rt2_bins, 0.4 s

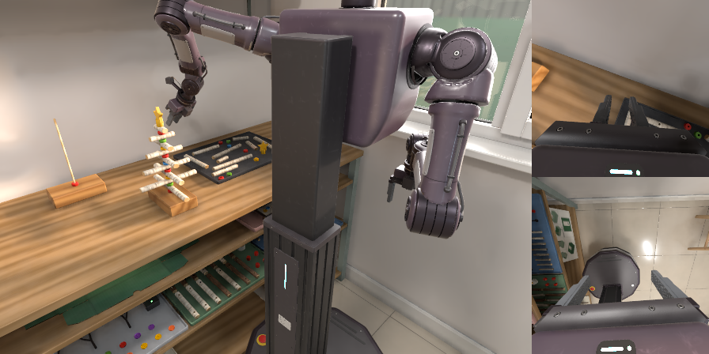R 307 -105 23, 0 0 -100, 0 -100 0, 110. L 6 765 187, -15 61 -78, 97 23 0, 31. Base. Camera -664 -414 611, 63 62 -47, 69 -72 -1

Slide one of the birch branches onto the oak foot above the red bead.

0 128 128 128 128 128 128 0 149 114 135 125 127 120 182 128 128 128
